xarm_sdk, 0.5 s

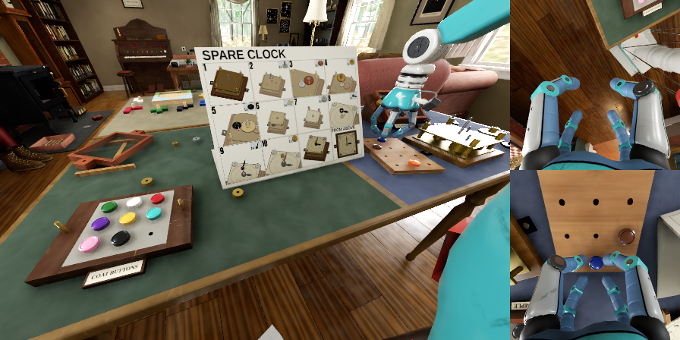R 295 -676 46, -1 1 -100, 98 18 -1, 35, tips 0 -24 123, 24 0 123, 0 24 124, -24 0 123. L 375 333 335, 0 0 -100, 0 -100 0, 61, tips 0 37 123, 37 0 123, 0 -37 123, -37 0 123. Base. Head -37 37. Camera 146 -52 271, 64 -48 -60, -60 -80 0
right.set_servo_cartesian([295.3, -675.7, 46.4, -179.3, -0.4, 100.4])
right.set_gripper_position(233)
right.move_thumb(0.0, -23.6, 123.1)
right.move_index(24.3, 0.0, 123.4)
right.move_middle(0.0, 24.4, 123.5)
right.move_ring(-23.7, 0.0, 123.1)
left.set_servo_cartesian([375.1, 333.0, 335.4, 179.9, 0.2, 0.0])
left.set_gripper_position(413)
left.move_thumb(0.0, 37.3, 122.8)
left.move_index(37.4, 0.0, 123.1)
left.move_middle(0.0, -37.4, 123.1)
left.move_ring(-37.4, 0.0, 123.1)
base.move(0.0, 0.0, 0.0)
head.move(-36.9, 37.0)

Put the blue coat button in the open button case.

right.set_servo_cartesian([295.8, -674.2, 25.8, -179.3, -0.4, 100.4])
right.set_gripper_position(159)
right.move_thumb(0.0, -19.1, 123.1)
right.move_index(18.8, 0.0, 123.4)
right.move_middle(0.0, 18.9, 123.5)
right.move_ring(-19.2, 0.0, 123.1)
left.set_servo_cartesian([375.0, 333.0, 335.4, 179.9, 0.2, 0.0])
left.set_gripper_position(419)
left.move_thumb(0.0, 37.2, 122.6)
left.move_index(37.8, 0.0, 123.1)
left.move_middle(0.0, -38.0, 123.1)
left.move_ring(-37.8, 0.0, 123.1)
head.move(-36.8, 37.0)
